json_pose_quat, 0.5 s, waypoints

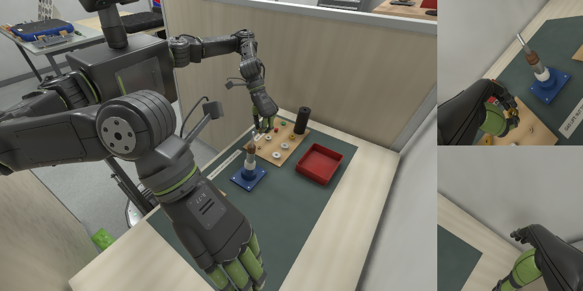R 653 -244 310, 0 0 -100, 100 0 0, 96, tips 15 -12 123, 21 106 124, 4 106 125, -13 107 122, -28 104 102. L 439 239 134, 2 -1 -100, -94 33 -2, 14, tips 16 -32 124, 24 -59 125, 6 -63 125, -10 -42 57, -22 -41 52. Base. Camera 739 -344 645, -49 55 -68, 77 64 -3
{"right": {"position": [0.653, -0.244, 0.310], "rotation": [0.001, -0.707, -0.707, 0.001], "gripper": 0.096, "thumb": [0.015, -0.012, 0.123], "index": [0.021, 0.106, 0.124], "middle": [0.004, 0.106, 0.125], "ring": [-0.013, 0.107, 0.122], "little": [-0.028, 0.104, 0.102]}, "left": {"position": [0.439, 0.239, 0.134], "rotation": [0.006, -0.578, 0.816, -0.011], "gripper": 0.014, "thumb": [0.016, -0.032, 0.124], "index": [0.024, -0.059, 0.125], "middle": [0.006, -0.063, 0.125], "ring": [-0.010, -0.042, 0.057], "little": [-0.022, -0.041, 0.052]}, "base": [0.000, 0.000, 0.000]}

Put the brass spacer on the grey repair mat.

{"right": {"position": [0.653, -0.245, 0.310]}, "left": {"position": [0.431, 0.263, 0.067], "rotation": [0.003, -0.576, 0.817, -0.004], "gripper": 0.001, "thumb": [0.016, -0.037, 0.123], "index": [0.023, -0.058, 0.125], "middle": [0.006, -0.060, 0.124], "ring": [-0.010, -0.041, 0.058]}}
